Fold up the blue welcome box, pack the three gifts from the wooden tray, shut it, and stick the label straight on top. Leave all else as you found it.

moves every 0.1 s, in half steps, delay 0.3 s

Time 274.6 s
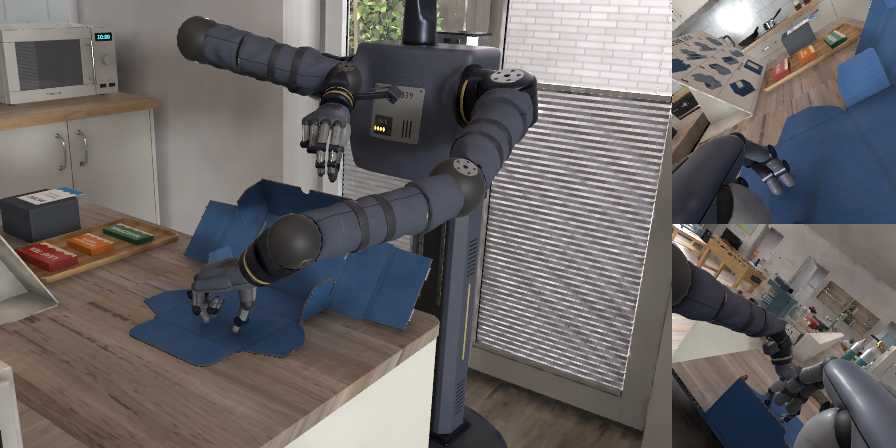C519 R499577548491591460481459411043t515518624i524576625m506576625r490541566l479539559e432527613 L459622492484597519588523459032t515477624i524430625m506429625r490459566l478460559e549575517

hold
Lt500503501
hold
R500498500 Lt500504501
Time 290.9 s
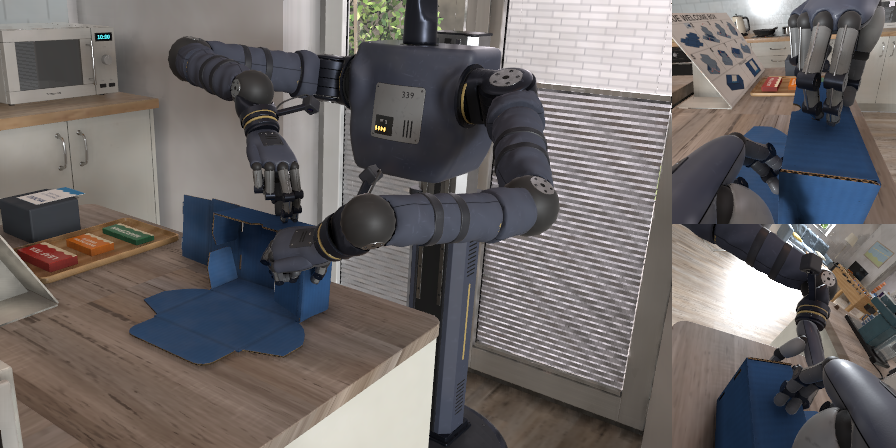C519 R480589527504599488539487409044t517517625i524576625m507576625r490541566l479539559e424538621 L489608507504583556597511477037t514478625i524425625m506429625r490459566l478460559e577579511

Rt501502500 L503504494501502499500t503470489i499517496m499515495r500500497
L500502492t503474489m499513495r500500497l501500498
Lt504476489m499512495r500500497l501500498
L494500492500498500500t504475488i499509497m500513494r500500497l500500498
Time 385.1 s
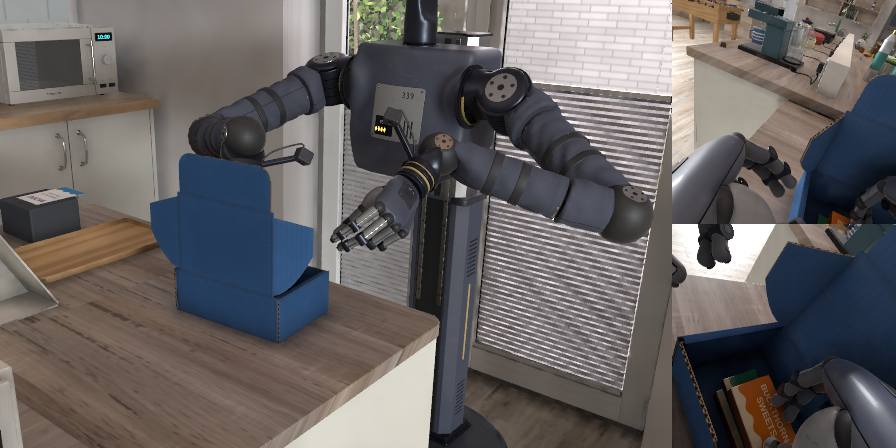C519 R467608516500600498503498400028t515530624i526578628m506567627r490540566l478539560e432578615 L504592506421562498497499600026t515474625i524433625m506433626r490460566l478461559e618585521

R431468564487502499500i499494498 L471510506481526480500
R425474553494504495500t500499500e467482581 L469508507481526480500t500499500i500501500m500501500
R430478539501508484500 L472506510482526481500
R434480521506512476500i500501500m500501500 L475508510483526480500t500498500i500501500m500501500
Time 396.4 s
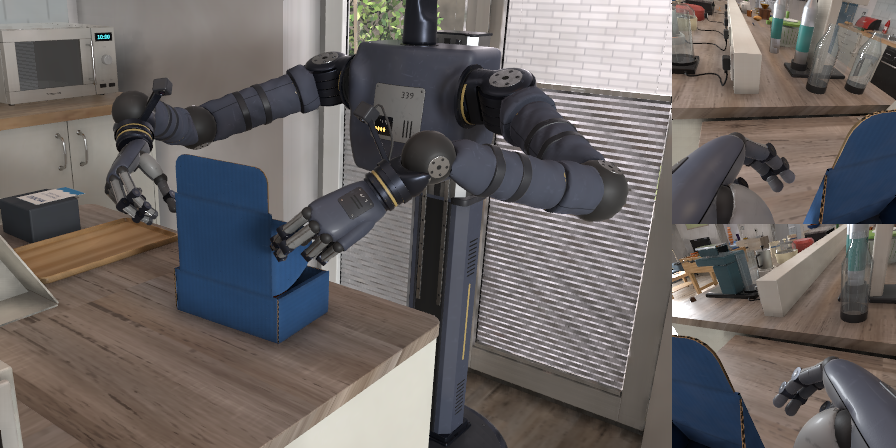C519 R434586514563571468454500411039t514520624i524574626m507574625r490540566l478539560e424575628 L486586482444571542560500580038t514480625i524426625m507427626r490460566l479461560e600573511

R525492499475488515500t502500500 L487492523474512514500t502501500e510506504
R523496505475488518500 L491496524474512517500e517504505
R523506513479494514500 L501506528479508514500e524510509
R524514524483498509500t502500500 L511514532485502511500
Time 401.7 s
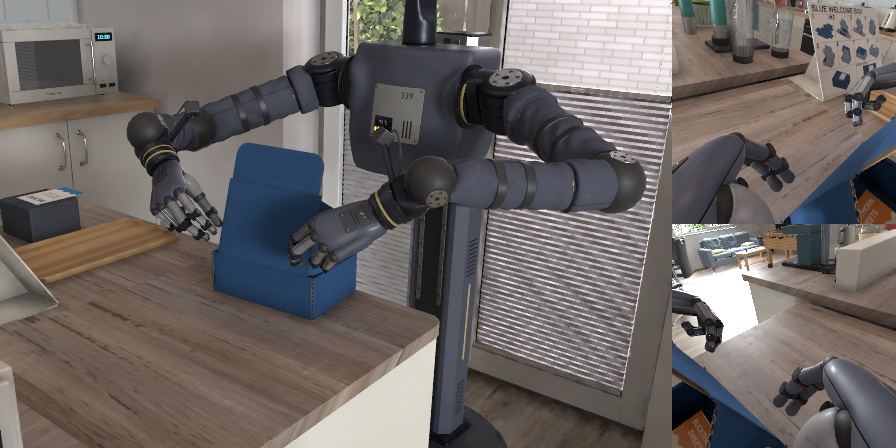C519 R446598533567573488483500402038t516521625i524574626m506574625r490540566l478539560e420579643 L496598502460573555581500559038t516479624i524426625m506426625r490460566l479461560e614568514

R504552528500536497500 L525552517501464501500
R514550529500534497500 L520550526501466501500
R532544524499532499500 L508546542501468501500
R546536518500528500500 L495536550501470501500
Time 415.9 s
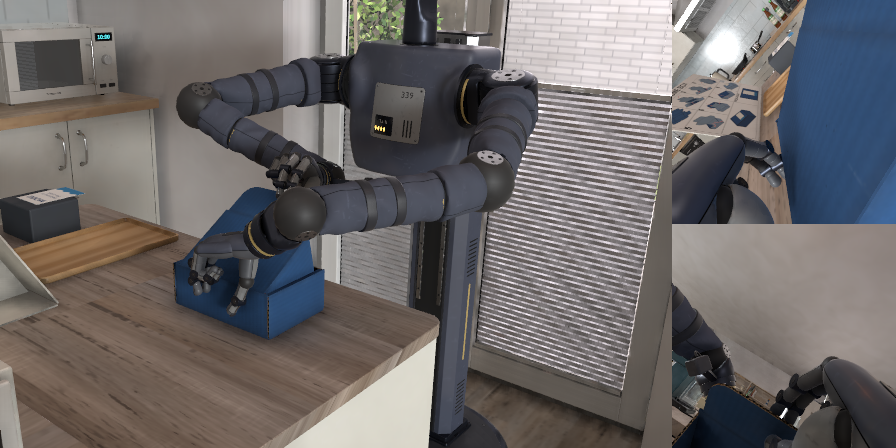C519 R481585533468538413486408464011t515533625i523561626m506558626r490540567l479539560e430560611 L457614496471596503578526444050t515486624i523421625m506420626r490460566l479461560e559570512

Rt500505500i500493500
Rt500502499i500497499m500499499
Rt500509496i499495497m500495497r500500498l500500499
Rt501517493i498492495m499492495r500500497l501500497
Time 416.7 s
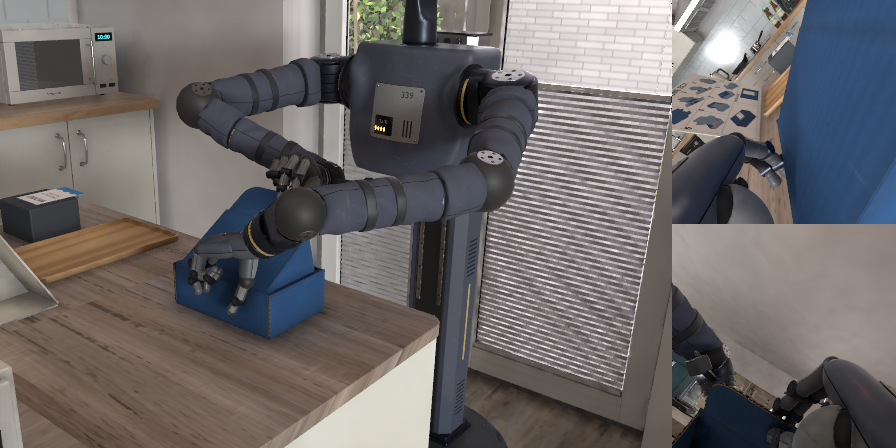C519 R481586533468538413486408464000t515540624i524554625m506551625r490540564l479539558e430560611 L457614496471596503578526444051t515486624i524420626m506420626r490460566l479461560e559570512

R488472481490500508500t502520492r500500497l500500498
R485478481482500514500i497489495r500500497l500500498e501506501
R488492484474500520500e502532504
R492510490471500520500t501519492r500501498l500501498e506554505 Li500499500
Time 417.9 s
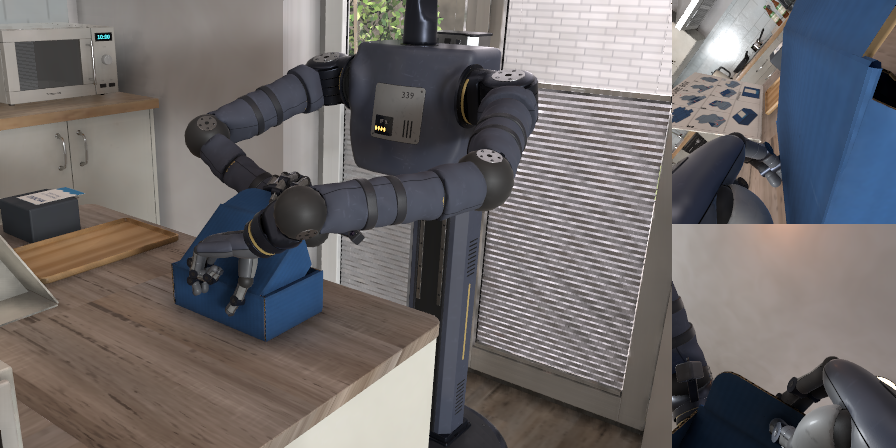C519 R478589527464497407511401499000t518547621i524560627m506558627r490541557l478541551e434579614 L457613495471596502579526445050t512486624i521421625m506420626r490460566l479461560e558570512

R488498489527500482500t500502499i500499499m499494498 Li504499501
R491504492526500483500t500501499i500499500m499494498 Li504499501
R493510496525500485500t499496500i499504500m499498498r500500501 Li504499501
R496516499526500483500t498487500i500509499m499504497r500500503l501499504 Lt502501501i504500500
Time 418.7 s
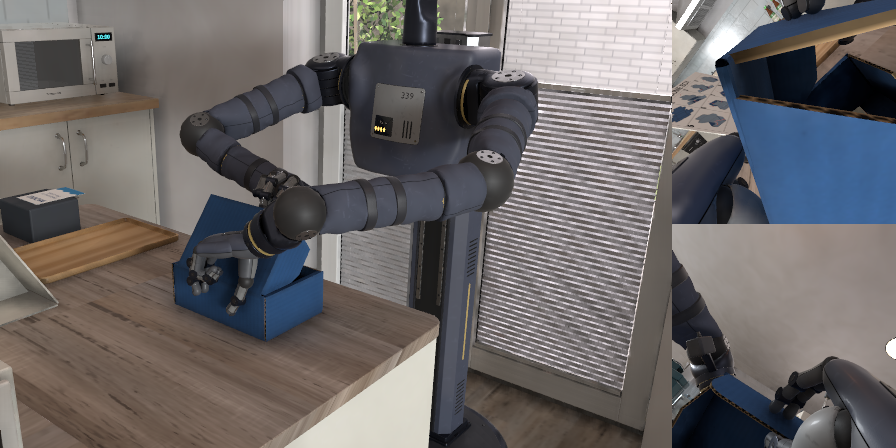C519 R475591525467531411491405470025t516529623i525568625m507570626r491540560l479539555e429576619 L457613495471596503579526445051t516486625i524420626m506420626r490460566l479461560e558570512

R496510502522500485500t500501501r499500502
R496510502522500485500t500503500i500499500m499498501l500500502 Lt499500500i502501500
R499508504519502485500r500500501
R511508521514502491500m499498502l500500502e499498501
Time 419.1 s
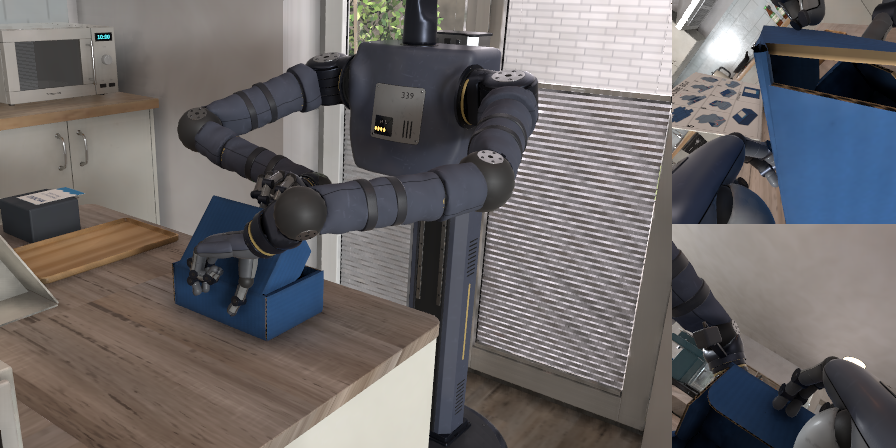C519 R476593525471547417482412456037t515520625i524571626m506572623r490540565l479539557e428574619 L457613495471596503579526444051t517486625i525420625m506420626r490460566l479461560e559570512

R526504537508500494500e500500500
R532498542512500490500e501500499 Li501500500
R532494540520500483500m500500501e501494496
R530488535527500482500 Li499500500
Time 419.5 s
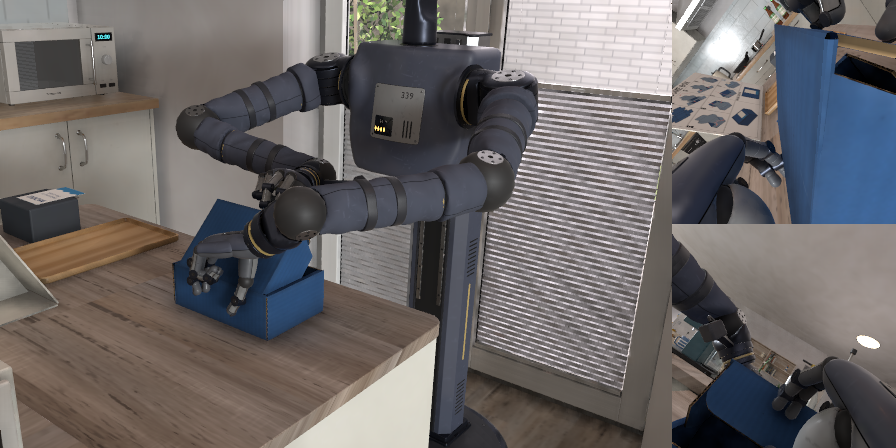C519 R478594530474557422476418448032t515523624i524570625m506570625r490540566l478539559e427573620 L457613495471596503579526444051t516486625i525421626m506420626r490460566l479461560e559570512

R528482531529500480500i500501500m500501500
R524472527530500479500m501501500
R518462522532502480500t500497500i500503500m501503500 Li499501500
R510444512532502483500e505452477
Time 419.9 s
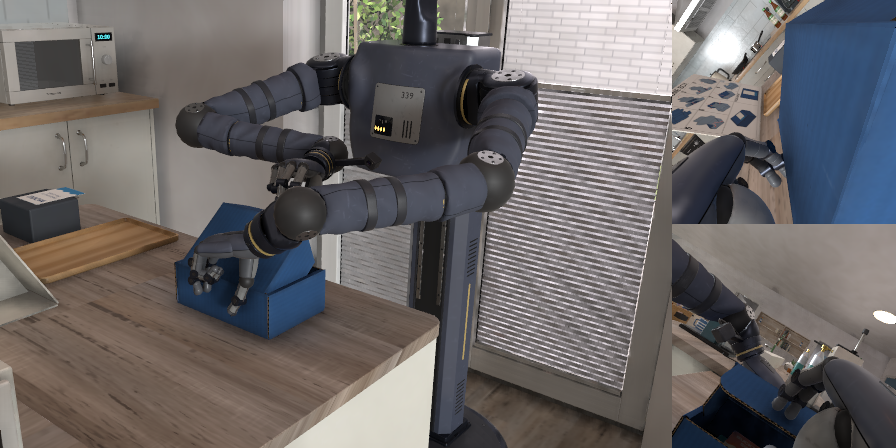C519 R485592538482573434465432435032t515523624i524570625m506570625r490540566l478539559e428571618 L457614496471596503578526444051t516486625i525421625m506420626r490460566l479461560e559570512

R503430500532504486500t500496500i500504500m500504500e502438474
R489428482532504486500t500489500i500511500m500511500 Li499500500
R480436468532502486500 Li500499500
R485462478519500491500
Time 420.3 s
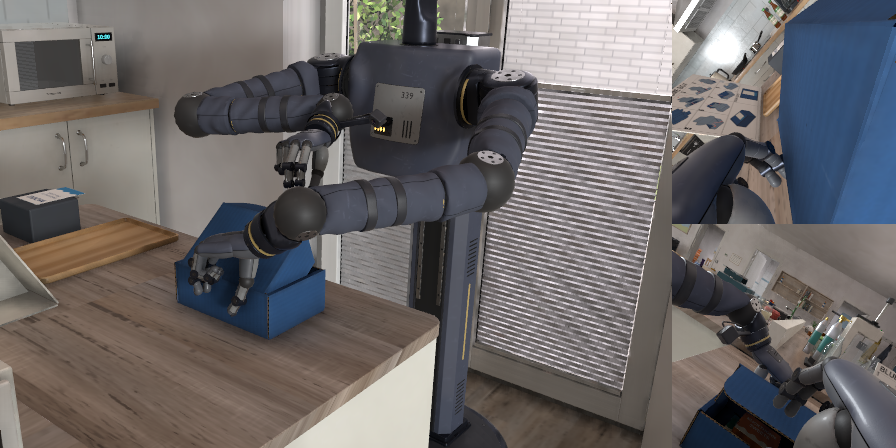C519 R488581541492588453457454422039t515520624i524573625m506573625r490540566l478539559e428562614 L457614496471596503578526443050t516486625i524421626m506420626r490460566l479461560e559571512

R494488495
R499498501
R500500500500500500500
hold
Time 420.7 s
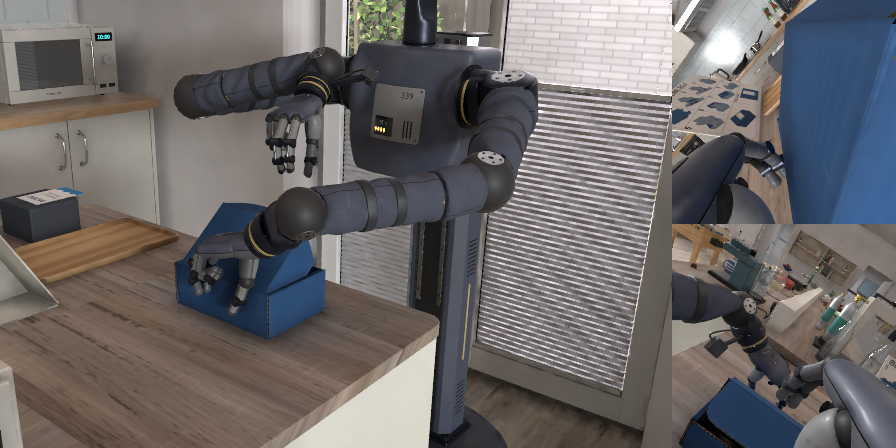C519 R485573538498594467453469417058t515510624i524583625m507583626r490540566l478539559e429555612 L457614495471596503578526443051t516486625i524421625m506420626r490460566l479461560e559571512

R497506494
R483526468501502499500
R468548443503504497500
R466558439504504498500e506528497
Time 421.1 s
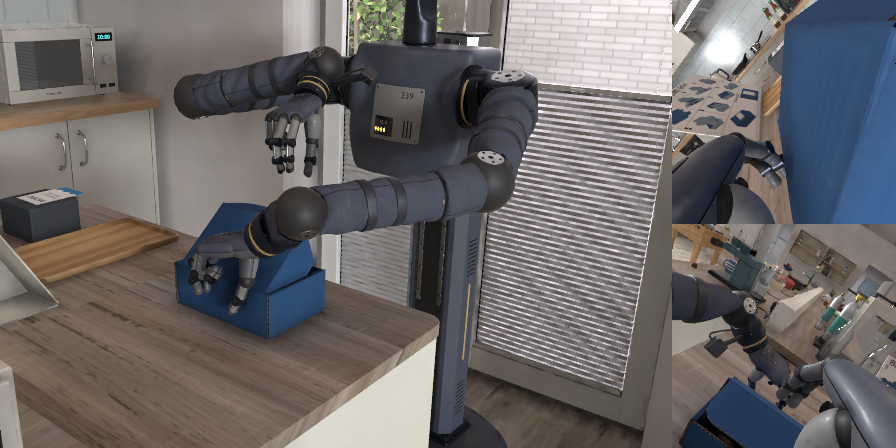C519 R485573537498594467453469417059t515510624i524583625m507583626r490540566l478539559e429556612 L457614495471596503578526443051t516486625i524421625m506420626r490460566l479461560e559571512

R472556450501502499500e501520501
R483546471494500503500e503524503
R492532490486500509500e498522509
R497520497478500515500e496520510
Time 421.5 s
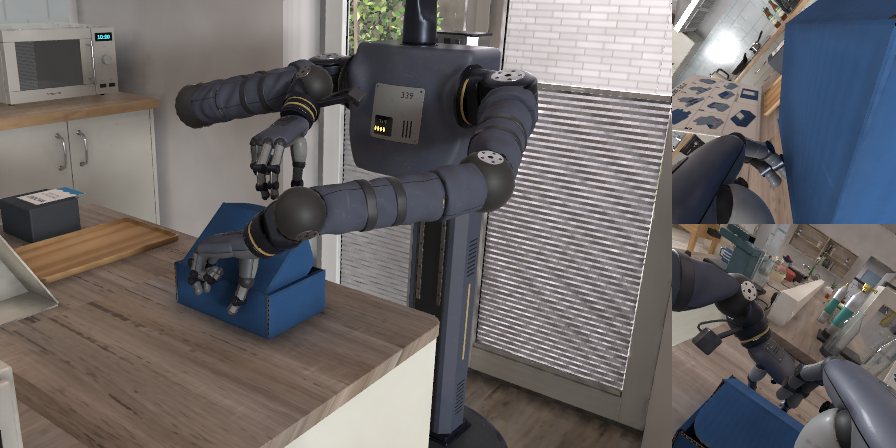C519 R479584525498595469451472417059t515510624i524583625m506583626r490540566l478539559e430561612 L457614495471596503578526443051t516486625i524421625m506420626r490460566l479461560e559570512

R497512497474500520500t500501500
R497510497473500521500
R496510496473500521500t500502500
R495512493474500520500
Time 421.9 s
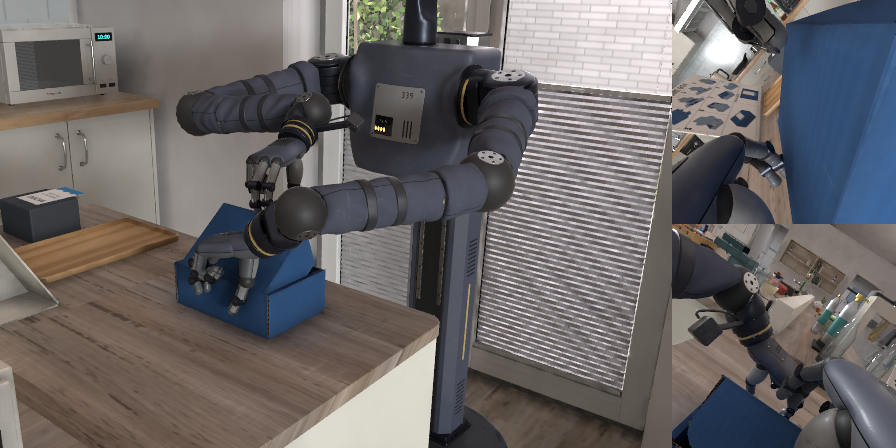C519 R477589523489589456455456422060t515509624i524583625m506583626r490540566l478539559e429565613 L457614496471596503578526443051t516486625i524421625m506420626r490460566l479461560e559571512

R492514490480500517500t500503500
R488520484497500503500
R485528478514500488500e501498499
R489530485515500487500t499503500e501498499
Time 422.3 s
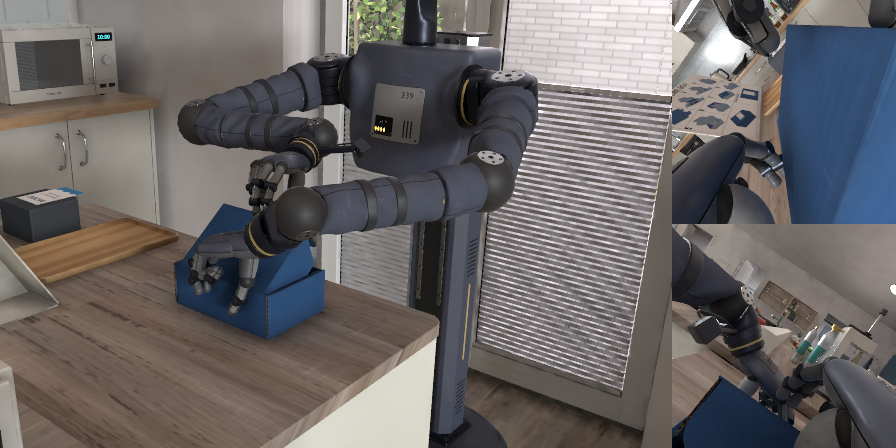C519 R476590522477578441462437432060t515509624i524583625m506583626r490540566l478539559e430570615 L457614496471596503578526444051t516486625i524421625m506420626r490460566l479461560e559571512

R496528496511500491500t500504500e499500501
R497526497516500488500t499504500e501500499 Li500501500
R494522495525500482500e501494496
R494522495527500479500e503492494
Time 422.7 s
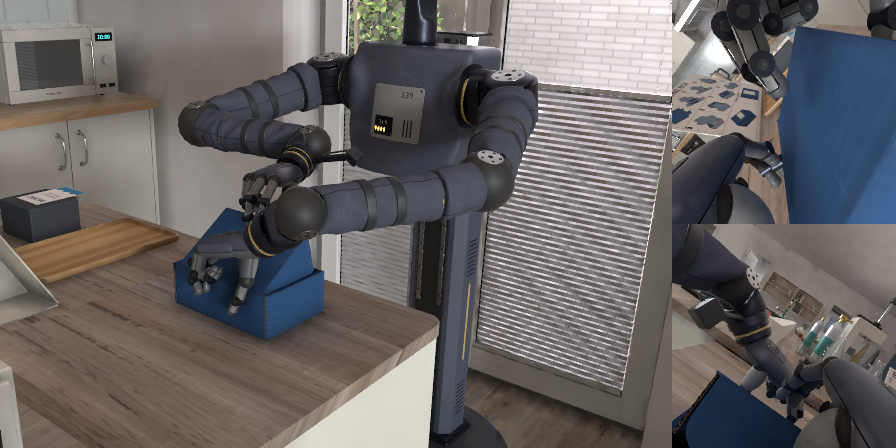C519 R474596519484584449458447427059t516509624i524583625m506583626r490540566l478539559e430570615 L457614495471596503578526444051t516486625i523420625m506420626r490460566l479461560e559570512

R497522497526500480500 Li501500500
R499514499516500488500 Lt499499500
Rt498504500
hold
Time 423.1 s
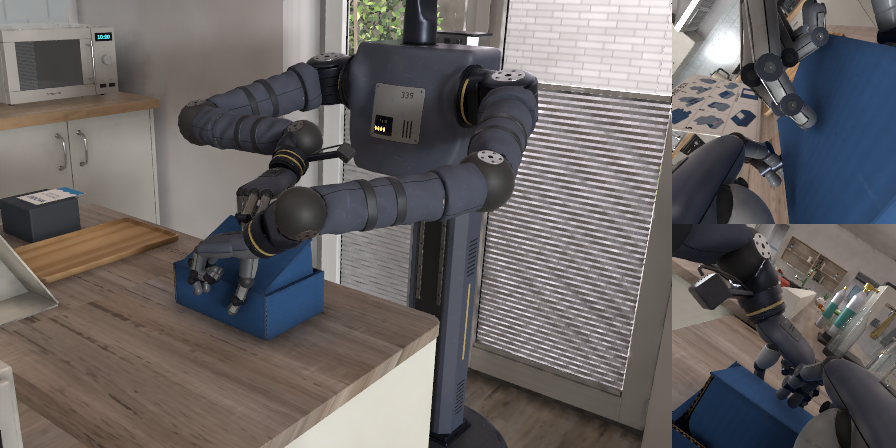C519 R474602519496594465452468418060t516509624i524583625m507584625r490540566l478539559e430569614 L457614495471596503578526444051t515486625i523421625m506420626r490460566l479461560e559570512

Rt500505500i500498500
R500504500t500509500i500496500m500496500r500500498l501500498
R506498508506502497500r500500497 Li502501500
R513494515508502494500r500500497l501500497
R515506516i499496500r500500497
R513522515r500500497l500500498 Li499500500
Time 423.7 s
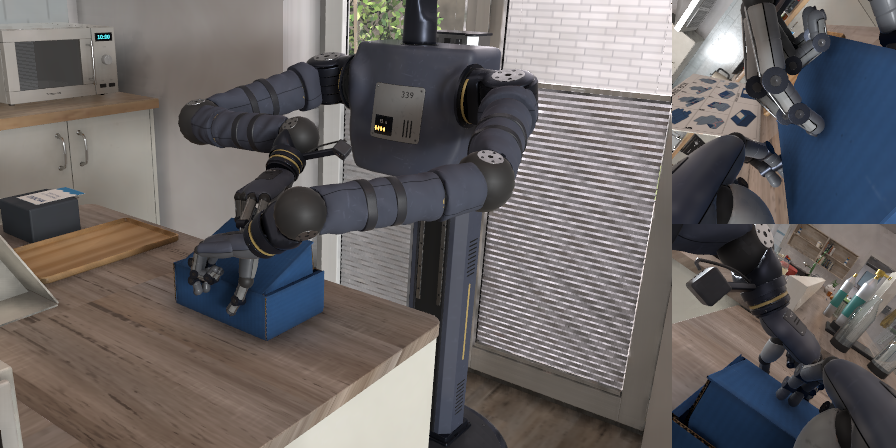C519 R474602519497595468451471418059t515510624i524582625m507586625r490540565l479539558e430569613 L457614495471596503578526444050t515485625i523421625m506420626r490460566l479461560e559570512

R509532511t500500499i500499500l500501498
R505530507t500493500i501504500m500499500r500501504l500500503
R503526503r500501504l500501503
R501518501i500503500
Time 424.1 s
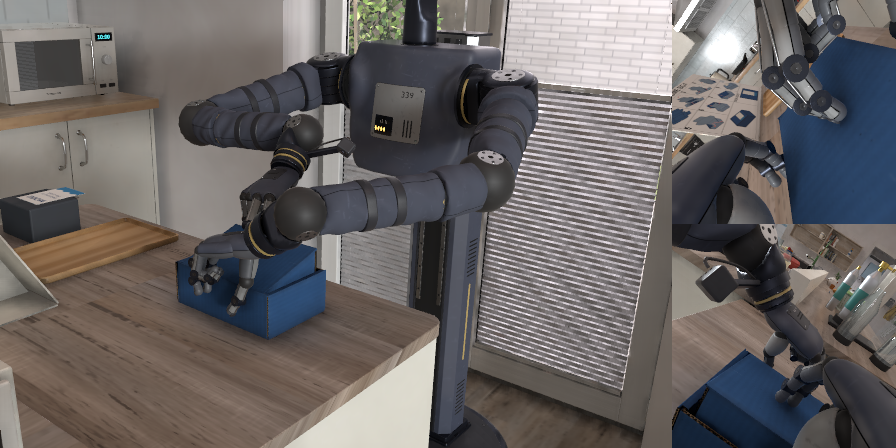C519 R477604522499595470450474418050t515517624i523579625m507584625r490540561l479539556e431571614 L457614496471596503578526443050t515485625i524421625m506420626r490460566l479461560e559570512

Rm499498500r500500502l500500502
Rl500499501
R500500500500500500500m499497500
hold
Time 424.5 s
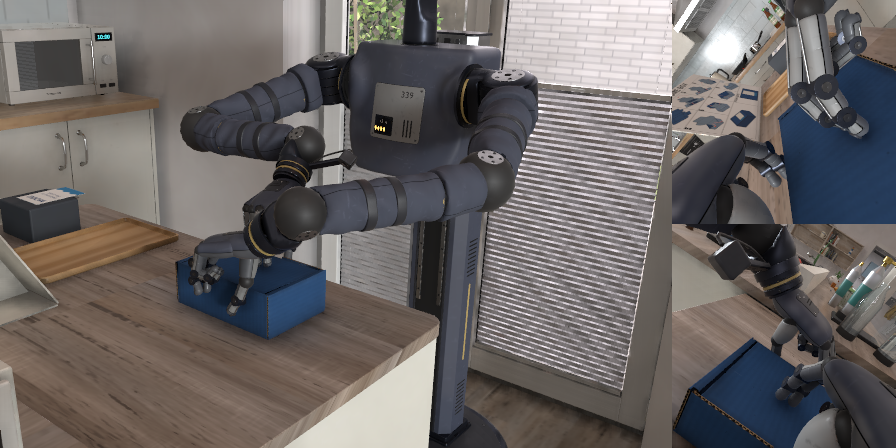C519 R477608523499595470450474418059t515511624i524583625m507585625r490541565l479540558e431573614 L457614496471596503578526443050t515485625i524421625m506420626r490460566l479461560e559570512

Rm500497500
Rm500497500
hold
R500502500m500497500
R500506500m500497500 L500502500
R501510499503500500500 L501502499
hold
R500502500t500499500i500502500m500499500 L500494497t500502500i500498500m500499500
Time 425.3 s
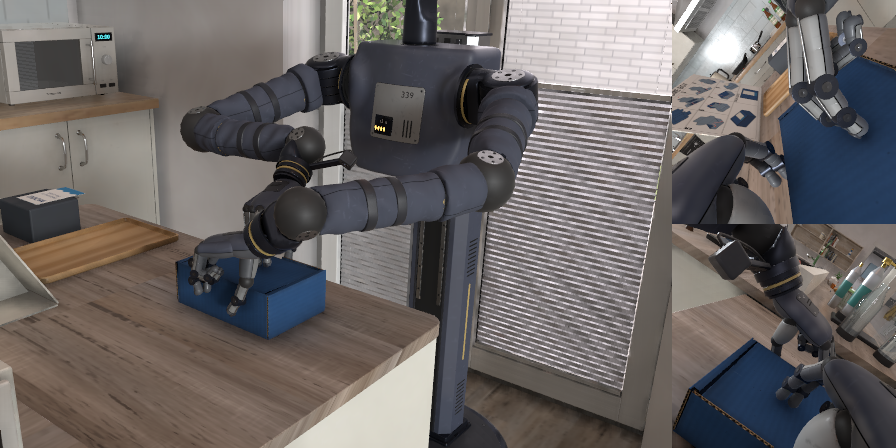C519 R477608523499595470450473418058t515510624i524583625m506583625r490540566l478539559e431573614 L457614495471596503578526443050t515485625i524421625m506420626r490460566l479461560e559570512

R499480501 L497476492
R495458506500502500500t500498500i500502500m500500501 L499454486i500498500m500499500
R485446513493506507500m500502500 L513442485
R474452522488510516500e485474511 L532438483
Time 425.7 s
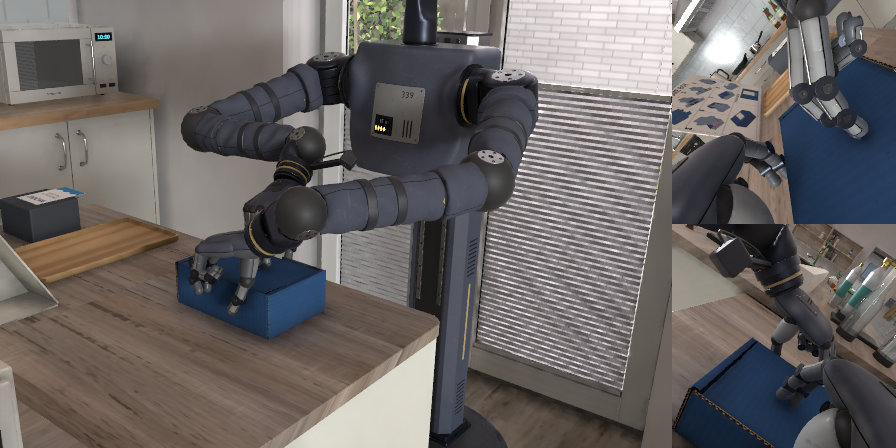C519 R477607523499596471450474417059t515510624i524584626m506583625r490540566l478539559e431572614 L457612495471596503578526444052t514486625i524420625m506420626r490460566l479461560e558569512

R464458527483512522500 L549440482
R459464530480514525500m500501500 L555446485501500496500t501495500i500505500m500506500
R455466532481516526500 L552466493504494484500
R455466532481516526500 L545482504503490476500t500490500i500510500m500510500e531466490
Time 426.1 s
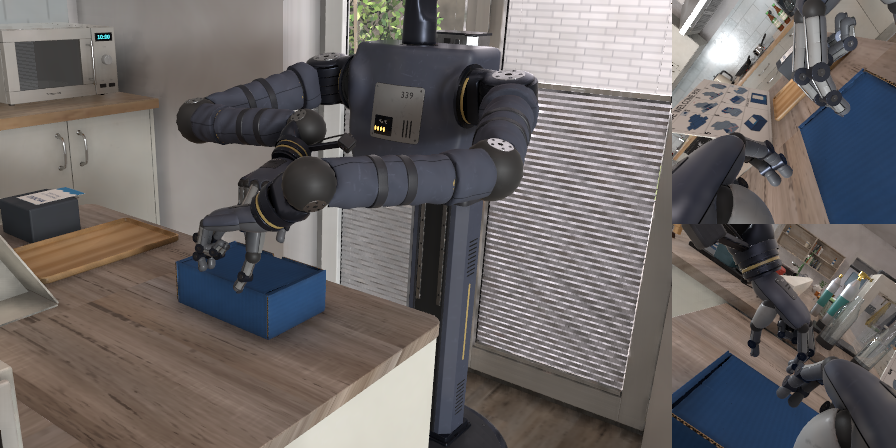C519 R471596527487592463448462423062t515508624i524585626m506585625r490540566l478539559e428567616 L463599491471596503578526443053t514487625i524419625m506419626r490460566l479461560e564564509

R455468532480514525500 L546494509503488470500t500498500i500502500m500502500l500500499e522464490
R460472529483512522500 L540496509503490473500t500492498i499504499m500504498r500500499l500500498
R478484515491508513500 L523500505501494484500t500496500i500505500m500505500r499500500l500501500
L507500501t500496500i500505500m500505500r500500501
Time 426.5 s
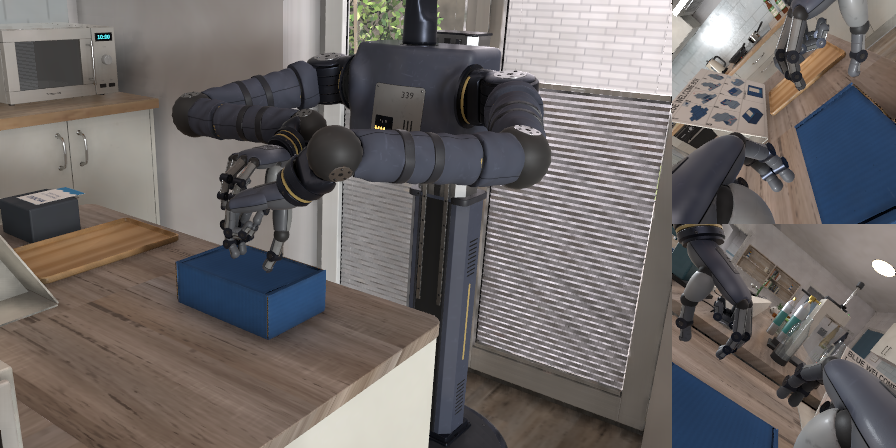C519 R460588533466581453449442436062t515508624i524585626m506585625r490540566l478539559e425566621 L475594491486599504585514449037t515479625i524427626m506428626r490460566l479461560e571557507

R501500499 L501500499501500499500t500498500i500504500r500500501l500500501
L500500500t500495499i500503499m500502499r500500499
Lt501487497i499506499m500506498r500500497l500499498
Rt500497501i499504501m499492498 Lt502480495i499509498m499509497l501500497
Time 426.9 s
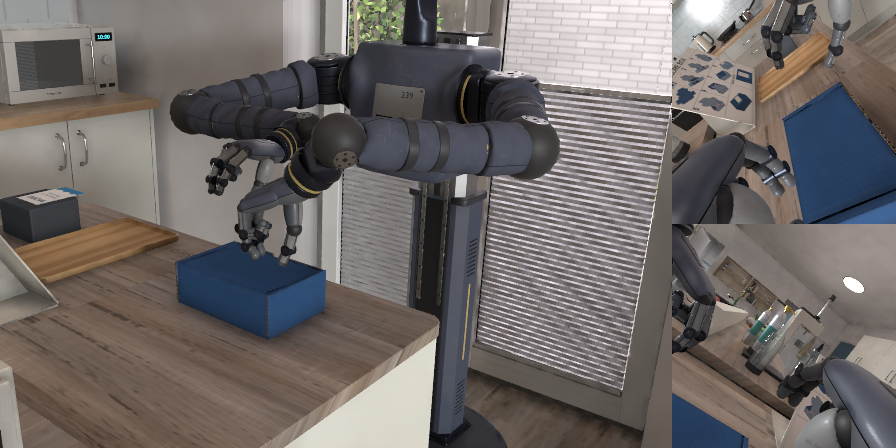C519 R457586535459577451451436441062t515508624i524585626m506585625r490540566l478539559e424565622 L478594492493600504587508451028t515475624i524432625m506432625r490460566l479461560e572556507

R500500500t500490501i496512501m499477487 Lt502483495i499508498m499509497r500500497l501500497
Rt500484499i494517499m499462466 Lt501489496i500506498r500500497l501500497
Rt500484498i494515497m500469459 Lt500496498r500500497
Rt500489498i495508498m501484469 Lt500499500r500500497l500500498
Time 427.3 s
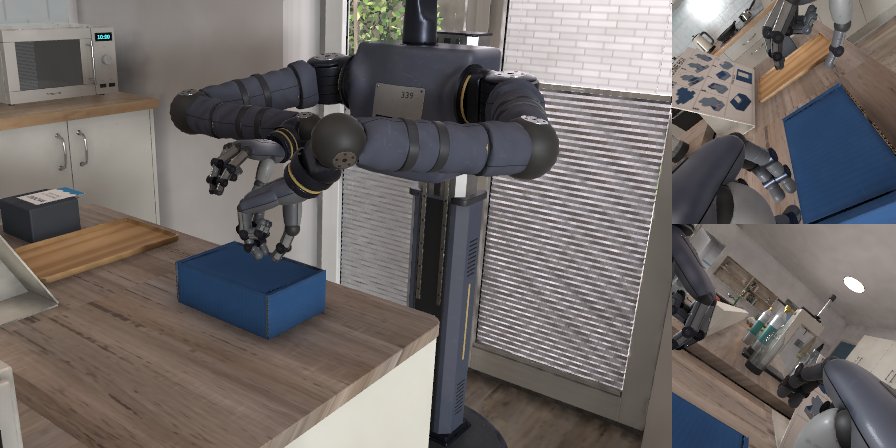C519 R457586535459577451451436441064t515504625i522591627m506575621r490540566l478539559e424565622 L478594492493600504587508451001t517457620i523441623m506441622r490460563l479461557e572556507

Lr500500497l500500498
Rm501498493 Lm500499500l500500498
Rm500500495 Lr500499497l500499498
Lt498515505i501494503m501492504r500500502l500500502
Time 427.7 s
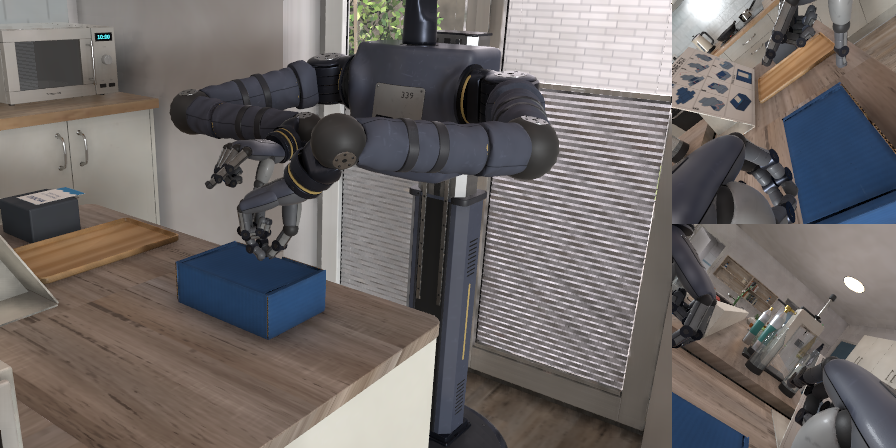C519 R457586535460577451451436441071t515488623i515605624m506544580r490540566l478539559e424565622 L478594492493600504587508451000t517454619i523442623m505443621r490460560l479461554e572556507

Lt498518505i501491503m501491504r500500508l500501507
Rt500503501i500498501 Lt498517504m501492503r499498506
R479502514497504506500t500508502i500491503m500500499e492494515 Lr499499504
R451506533492512515500t500512503i500486503m500500497r500500498l501500499e482494535 Lr500500502
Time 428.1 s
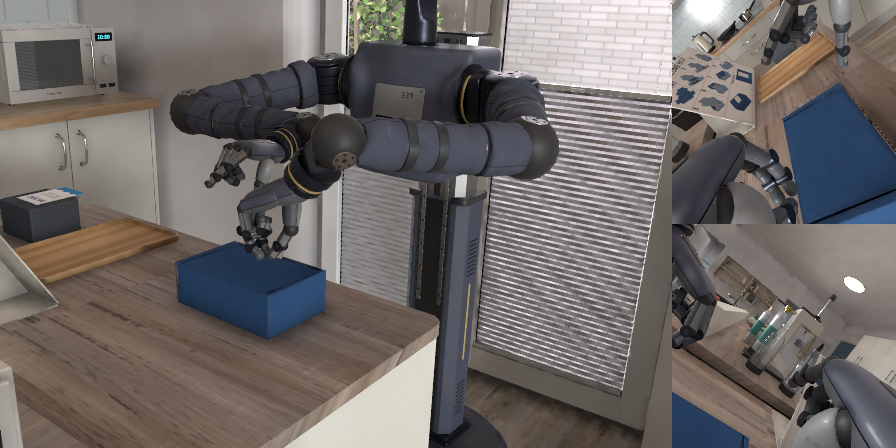C519 R457586535460577451451436441072t515488623i515605623m506544575r490540566l478539559e424565622 L478594492493600504587508451013t516465623i524437625m506437625r490460561l479461556e572556507

R431506548488518519500t500506501i500493501m500500499r500499500l501500500 Lr500501501
R427508553488518522500t500504499i500497499m500500501r500499500
R426510552488518522500t500507499i500493499r500500501l500500501e483506555
R427508550490520520500t500509499i500490499e484500550
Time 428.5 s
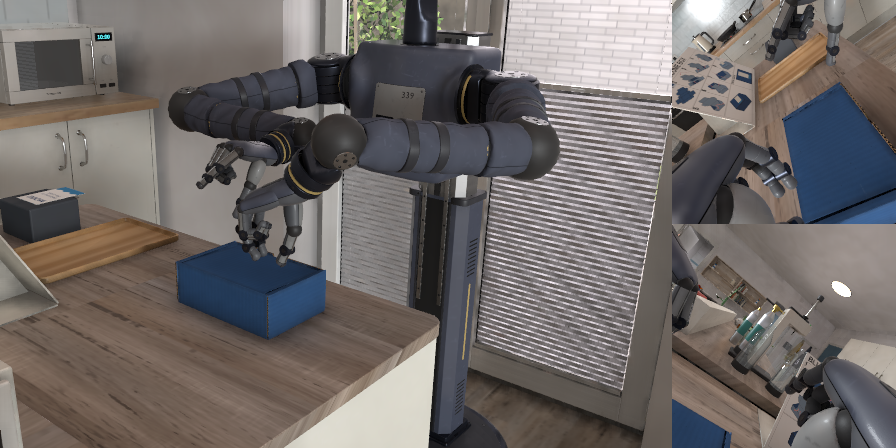C519 R448587541449571450452429448056t515498626i515593626m506544573r490540565l479539559e421565629 L478594492493600504587509451025t515473624i524433626m507433625r490460566l478461560e572556507

R429508551490520520500t500511500i500489500e487502550
R432510554488520522500t500511500i500494500e490508550
R433512558488516519500t500511500i500494500e490506559
R435512560491510513500t500510500i500495500e490502570
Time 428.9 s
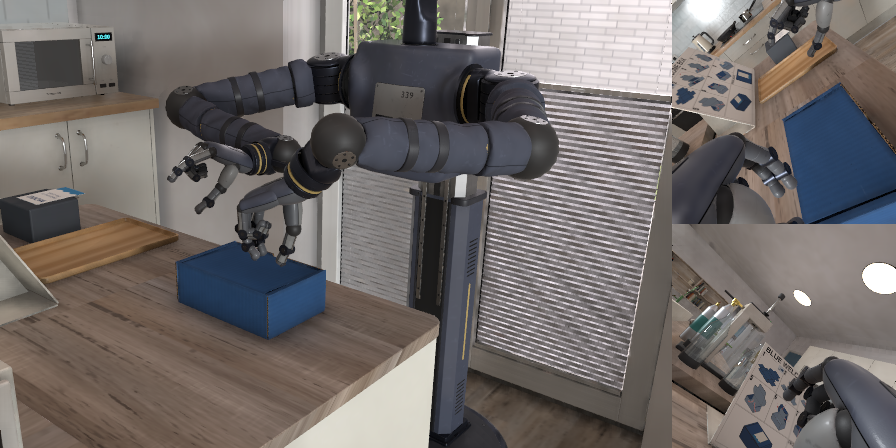C519 R432588552433557453458418461042t515507624i515584625m506544574r490540566l479539560e417566640 L478594492493600504587509451025t515473624i524433626m507433625r490460566l478461560e572556507

R436512564493502510500t500502500i500495500e491490584
R439512566496498507500t500502500i500495500e493486599
R441512571496494504500t500503500i500495500e502482605
R444514573496494504500i500495500e508480604
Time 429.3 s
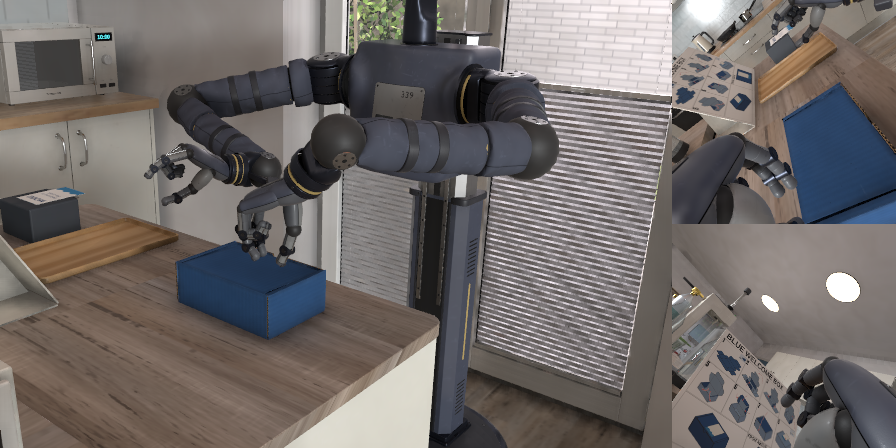C519 R417590565423546455465411470028t515518625i515577625m506544574r490540566l479539560e415566656 L478594492493600504587508451025t515473624i524433626m507433625r490460566l478461560e572556507

R445514575496494504500t500501500i500499500e515480603
R445514575497494503500t500507499i500493499m500500499r500500499l500500499e522480601
R445514575496494502500t500503500i500498500m500499500l500499500e528482594
R445512575494494503500t500507499i500493499m500500499l500500499e531480585
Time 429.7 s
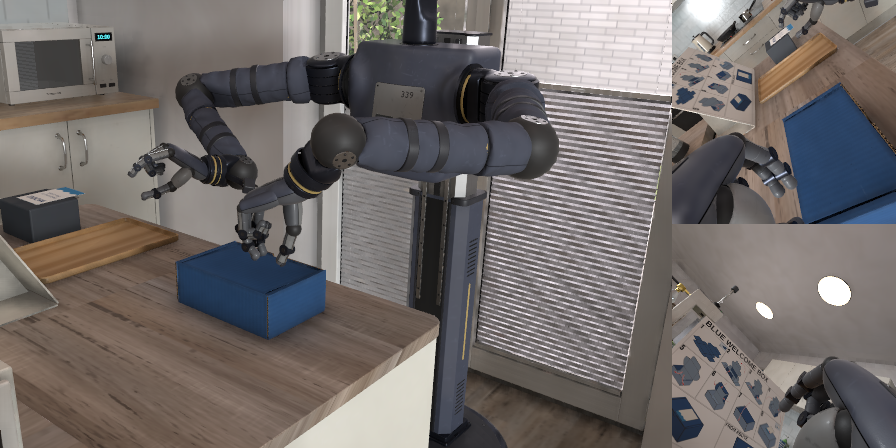C519 R404593581424542450469409471023t515520625i515572625m506544574r490540566l479539560e417562678 L478594492493600504587508451025t515473624i524433626m507433625r490460566l478461560e572556507

R447514576496494504500t500499500i500501500m500500501l500500501
R445514575496494504500t500505499i500495499m500500499l500501500
R445514575496494504500t500498500i500502500m500500501r500500501l500500501
R445514575496494504500t500504500i500497500m500500499r500501500l501500499
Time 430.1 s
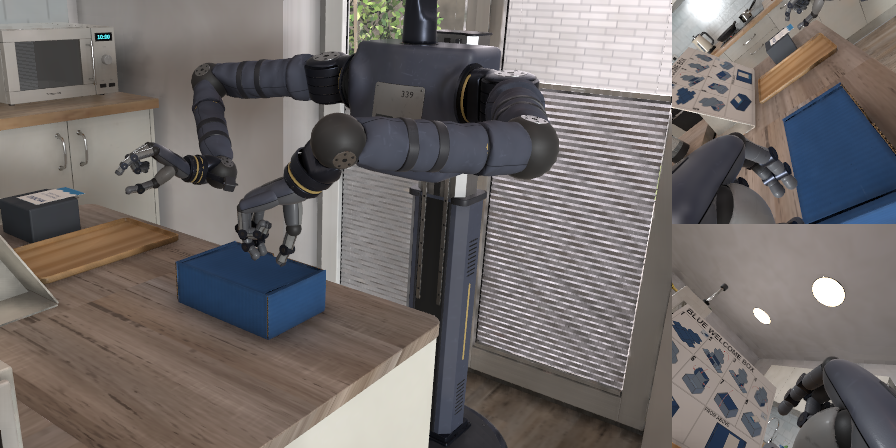C519 R392596597425538446473408472015t516526624i516568625m506543574r490540565l478539559e423557697 L478594492493600504587508451025t515473624i524433626m507433625r490460566l478461560e572556507

R445514575496494504500t499498501i499503501m500500501r500500501l501500500
R445514575497492503500t500505499i500495499m500500499r500500499l500500499
R445514575496494502500t500499500i500501500m500500501r500499500l500500501
R445512575494494503500i500500501
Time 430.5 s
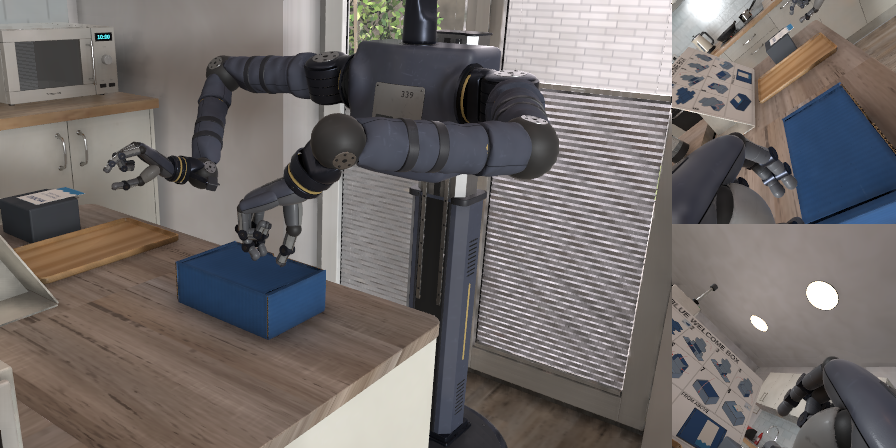C519 R380599613427534441477406474013t515527624i516567625m506543573r490540566l479539559e429554708 L478594492493600504587508451025t515473624i524433626m507433625r490460566l478461560e572556507

R461508554r500500501
R483504525499498501500
Ri500499499
hold
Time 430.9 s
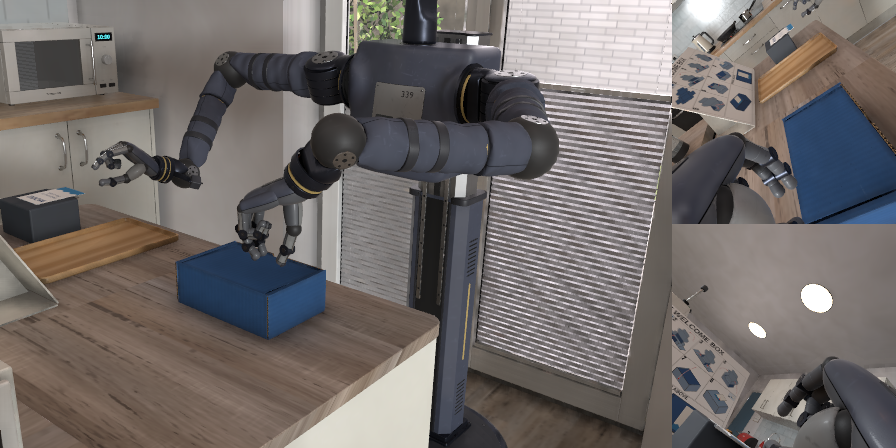C519 R370602628429531437480405475014t515527624i515568626m506543574r490540566l479539560e432553712 L478594492493600504587508451025t515473624i524433626m507433625r490460566l478461560e572556507

hold
hold
R476520476
R454538455
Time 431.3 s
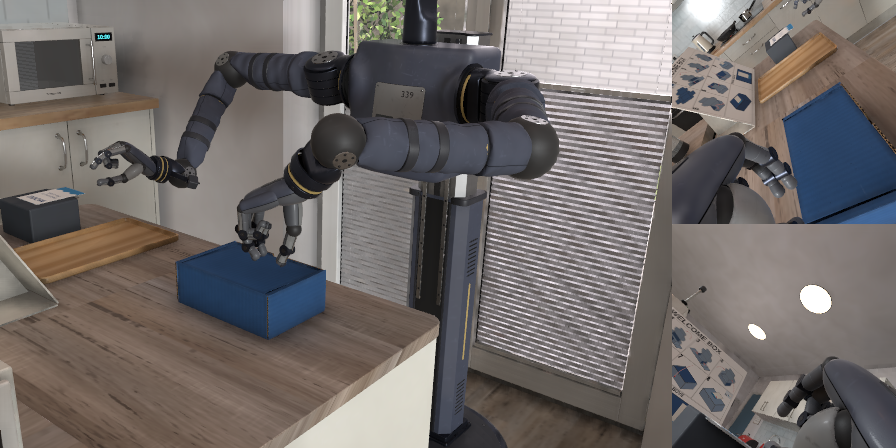C519 R369602628429531436481405476014t515526624i516567625m506543574r490540566l479539560e432553712 L478594492493600504587508451025t515473624i524433626m507433625r490460566l478461560e572556507

R455534454
R469520466
R480506474
R483500480e486504477
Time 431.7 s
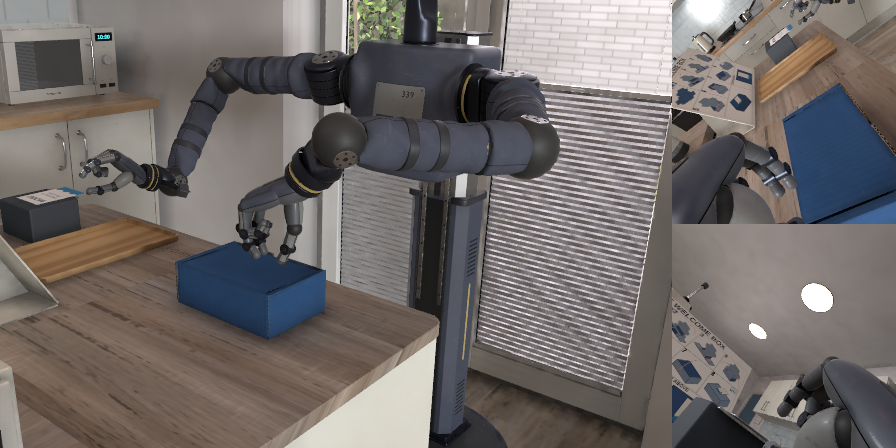C519 R362607621429531436481405476014t515526624i516567625m506543574r490540566l479539560e426557703 L478594492493600504587508451025t515473624i524433626m507433625r490460566l478461560e572556507

R490500488e489500482
R495500493
hold
R501500501t500503500i500498500
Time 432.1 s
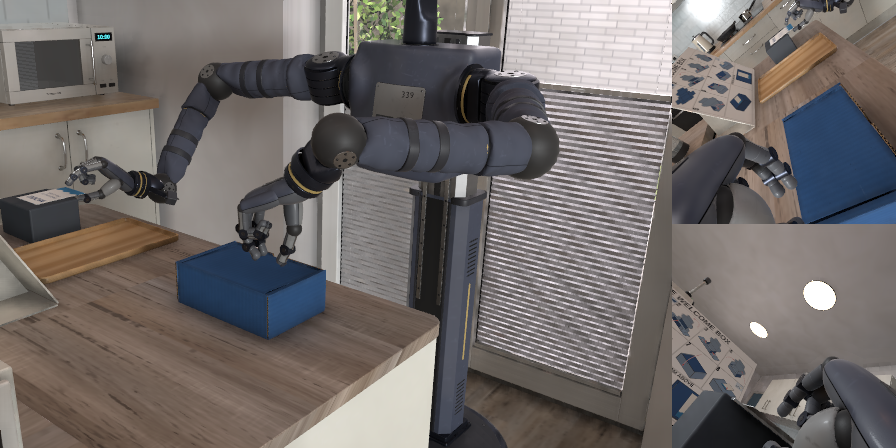C519 R358608616429530436481405476014t515526624i516567625m506543574r490540566l479539560e424559698 L478594492493600504587508451025t515473624i524433626m507433625r490460566l478461560e572556507

Rt500504500i500497500
hold
Rt500503500i500497500
Rt500503500i500497500
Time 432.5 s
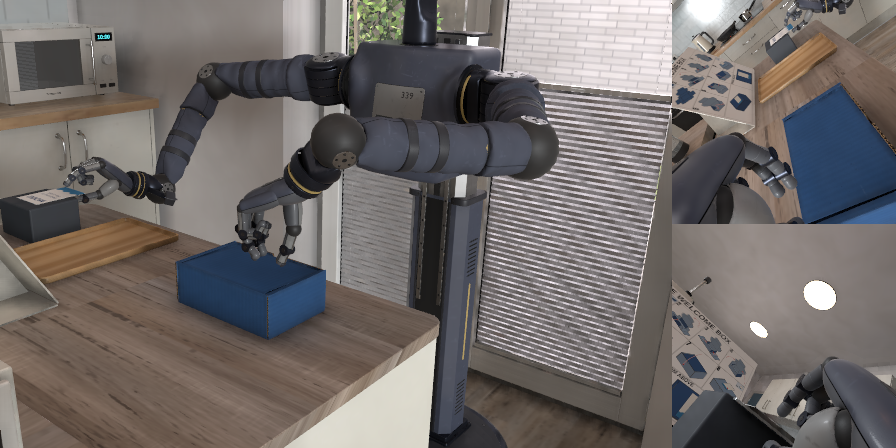C519 R358608616429531436481405476011t515529624i516566625m506543574r490540566l479539560e424559698 L478594492493600504587508451025t515473624i524433626m507433625r490460566l478461560e572556507

Rt500503500i500497500
Rt500503500i500497500
Rt500503500i500497500
Rt500503500i500496500
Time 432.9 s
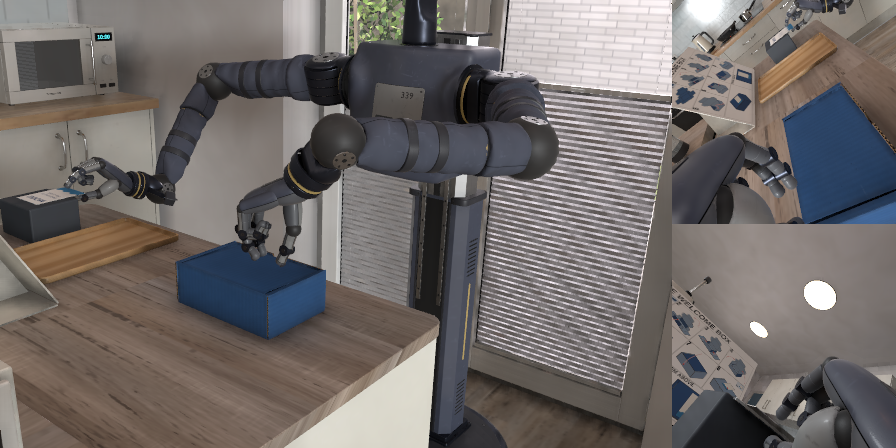C519 R358608616429531436481405476006t515532624i516562625m506543574r490540566l479539560e424559698 L478594492493600504587508451025t515473624i524433626m507433625r490460566l478461560e572556507

Rt499503500i500496500
Rt499503500i500496500
Rt499503500i500496500
Rt500504500i500496500
